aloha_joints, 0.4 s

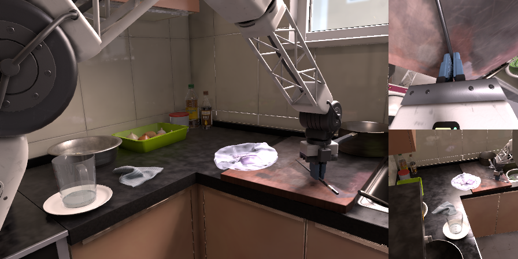R joints 7 30 17 85 0 49 -52, 962 -109 53, 0 0 -100, 71 -70 0, 6. Camera 92 -402 413, 71 66 -23, 67 -74 -5
[0.115, 0.518, 0.290, 1.480, 0.000, 0.852, -0.911, 0.06]

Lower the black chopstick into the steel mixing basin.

[0.082, 0.443, 0.262, 1.498, -0.005, 0.941, -0.875, 0.00]
